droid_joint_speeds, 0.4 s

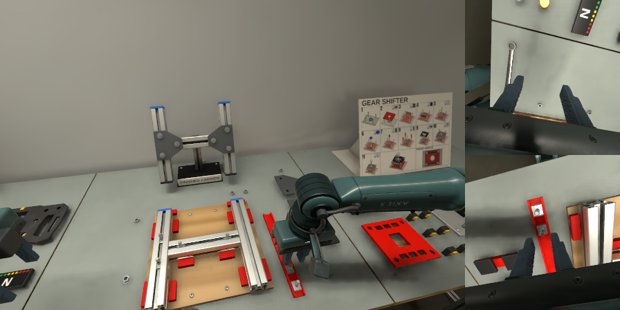R joints 78 58 -97 132 -106 82 -105, 320 -198 917, 0 0 -100, -1 100 0, 26. L joints 78 80 -79 125 87 -90 -46, 349 336 992, 0 0 -100, 100 0 0, 58. Torso joints 438. Base. Camera 115 -16 1382, 79 -15 -59, -18 -98 0

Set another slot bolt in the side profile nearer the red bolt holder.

[-0.05, 0.00, -0.03, -0.03, -0.07, -0.04, -0.01, 0.76, 0.00, 0.00, 0.00, 0.00, 0.00, 0.00, 0.00, 0.47, 0.000, 0.000, 0.000, 0.000]
